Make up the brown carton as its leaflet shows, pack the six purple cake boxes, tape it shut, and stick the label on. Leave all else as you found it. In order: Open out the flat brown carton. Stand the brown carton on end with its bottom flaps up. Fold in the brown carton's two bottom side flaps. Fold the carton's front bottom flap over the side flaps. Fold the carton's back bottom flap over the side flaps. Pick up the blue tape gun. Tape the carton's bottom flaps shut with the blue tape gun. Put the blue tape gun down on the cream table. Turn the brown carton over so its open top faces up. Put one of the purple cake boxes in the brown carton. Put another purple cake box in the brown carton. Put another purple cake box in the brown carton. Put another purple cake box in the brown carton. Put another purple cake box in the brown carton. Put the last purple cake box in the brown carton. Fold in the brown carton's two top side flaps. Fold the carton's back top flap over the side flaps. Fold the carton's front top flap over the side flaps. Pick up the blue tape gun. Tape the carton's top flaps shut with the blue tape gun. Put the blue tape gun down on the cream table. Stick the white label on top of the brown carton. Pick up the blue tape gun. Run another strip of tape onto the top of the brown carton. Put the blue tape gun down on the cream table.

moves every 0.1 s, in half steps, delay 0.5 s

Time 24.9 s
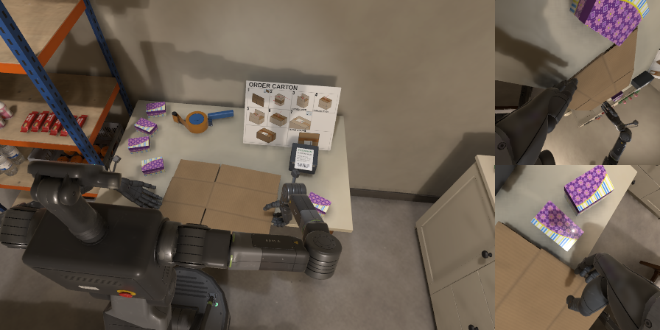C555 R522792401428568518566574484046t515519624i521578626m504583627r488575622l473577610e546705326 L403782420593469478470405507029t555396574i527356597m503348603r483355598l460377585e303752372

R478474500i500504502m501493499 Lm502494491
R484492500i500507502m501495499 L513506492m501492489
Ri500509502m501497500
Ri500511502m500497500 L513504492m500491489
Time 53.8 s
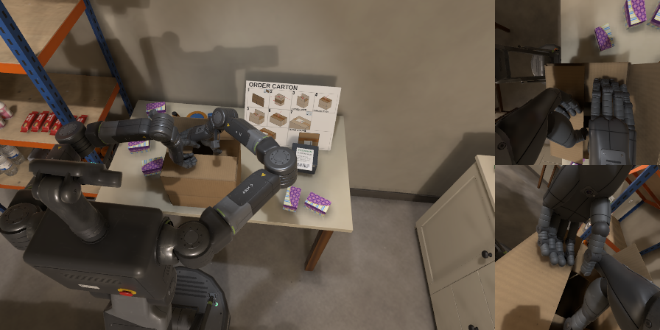C555 R450754447496600501401495511096t515464606i521630607m505629609r487631604l469625583e522694386 L448740436565562544551421535032t515476625i521431626m504427626r488430622l472428609e358706422

R502390504500498504500m500502498 L491470441505516489500m499497500
R504386504500498504500m501504498 L489468437505516489500
R511388509500502504500t500499500m501504498 L490470433507518489500m500502500
R524398515500510502500 L494480432507516487500i500497500m501504500
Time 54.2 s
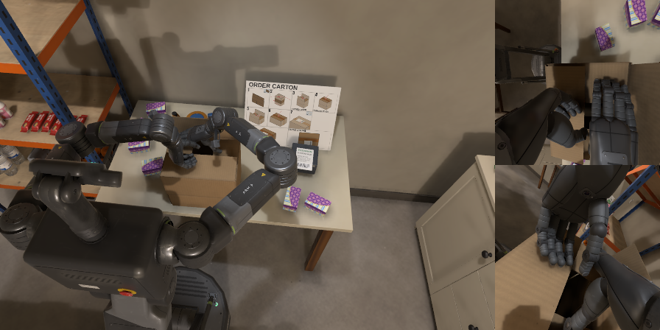C555 R451751447496600501401496511096t515464606i521630607m503626611r487631604l469625583e523693386 L448740434567561543551420533031t515476625i521431626m504429626r488430622l472428609e357706422

R553432526498526500500 L504502427508510483500i500499500
R581466537498540498500 L512528424510506481500
R595490544500548498500 L519546435508502481500
R595498544500550496500 L523554457506500485500
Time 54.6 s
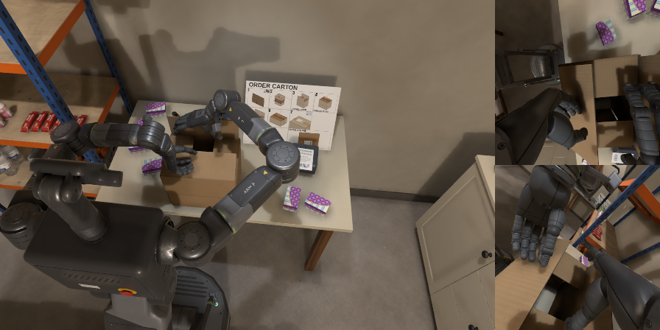C555 R452731448493600501401493510096t515464607i521630607m503629609r487631604l469625583e523686385 L447734423575555538549416525032t515476625i521432625m503426626r488430622l472428609e354706422

R576522530500540496500 L524558483503500490500
R548544515500526498500 L521554504503502494500
R520560500500514498500 L512536519
R503558490 L505516524500500498500
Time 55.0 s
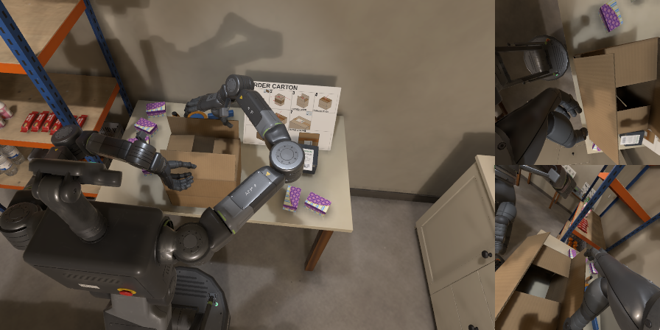C555 R465719455493600502405493531096t515463607i521630607m504630609r487631604l469625583e525681381 L449736409583543536540410517031t515476625i521430626m504430626r488430622l472428609e353709421

R495536476 L500504514
R494512468
R494498466
R495498470e512492479 L498498498
